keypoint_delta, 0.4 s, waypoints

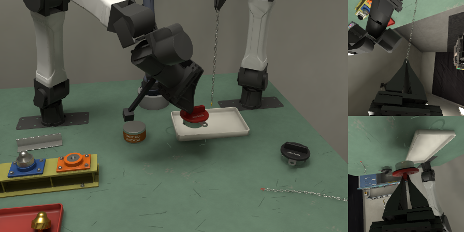R 35 414 712, 65 67 35, -46 -2 89, 8. L 84 158 664, -41 63 -66, 85 1 -52, 2. Camera 541, 0 52 85, 100 -1 0

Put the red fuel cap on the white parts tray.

R492530653500509426522512417 L517522531489503508497503505
